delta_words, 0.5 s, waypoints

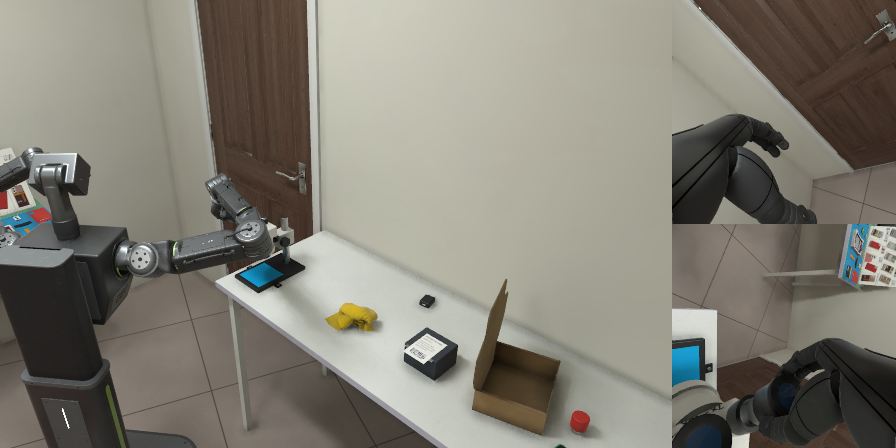R -374 869 1690, 50 70 50, -86 35 36, 33, tips 13 15 104, 20 60 105, 5 61 105, -9 36 47, -18 35 43. L -925 773 1784, 11 94 32, -27 34 -90, 64, tips 12 -1 105, 20 -78 105, 5 -78 106, -8 -33 55, -18 -33 49. Base. Camera 1156, 0 47 88, 100 0 0

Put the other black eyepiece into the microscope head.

R right 6 down 6 away 4 close 14t501521495i499490498m500490497r500500500l500499500 L right 0 open 1t500500500i500500500m500500500l500500500 B500500500
